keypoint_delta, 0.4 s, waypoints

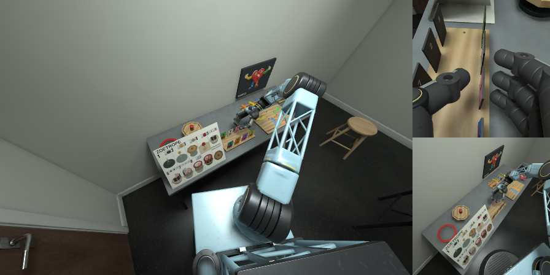R 259 814 722, -70 58 -42, -51 1 86, 28, tips 0 -27 176, 30 24 178, 0 24 178, -30 24 178. Camera 917, 0 81 59, 100 0 0

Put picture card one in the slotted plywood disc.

R500516500498500504502500496t500500500i500500500m500500500r500500500
